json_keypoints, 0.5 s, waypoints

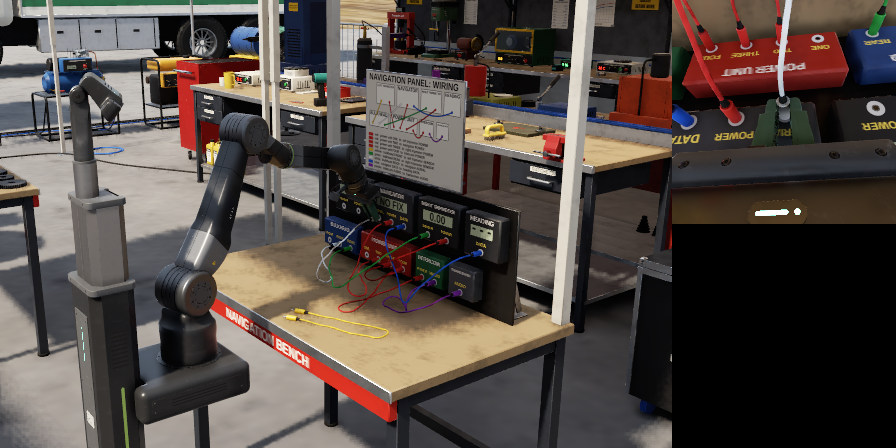R 735 83 202, 49 0 -87, 0 100 0, 12. Base. Camera -794 -1802 878, 57 77 -28, 81 -59 0
{"arm": {"points": [676.1, 83.0, 306.7, 735.3, 67.2, 202.3, 735.3, 98.9, 202.3]}, "base": [0.0, 0.0, 0.000]}

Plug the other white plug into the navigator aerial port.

{"arm": {"points": [674.7, 83.1, 305.7, 735.1, 61.7, 202.0, 735.0, 104.9, 202.0]}, "base": [0.7, 0.0, -0.001]}
